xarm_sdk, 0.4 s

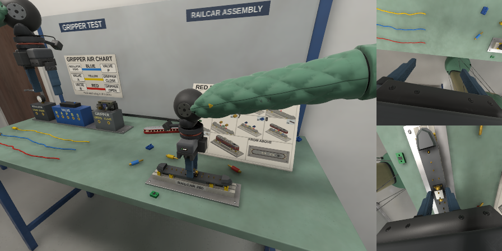R 553 39 61, 0 -1 -100, 99 12 0, 31. L 453 506 298, 0 0 -100, 0 -100 0, 110. Base. Camera 156 -158 405, 81 42 -40, 45 -89 -3
right.set_servo_cartesian([553.4, 38.7, 61.4, -179.8, 0.4, 97.1])
right.set_gripper_position(239)
left.set_servo_cartesian([453.4, 505.6, 298.4, 179.9, 0.1, 0.0])
left.set_gripper_position(850)
base.move(0.0, 0.0, 0.0)

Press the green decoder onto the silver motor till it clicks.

right.set_servo_cartesian([543.5, 47.1, 92.8, -179.7, 0.5, 96.6])
left.set_servo_cartesian([453.4, 505.0, 298.7, 179.9, 0.1, 0.0])
base.move(0.1, 0.0, 0.0)
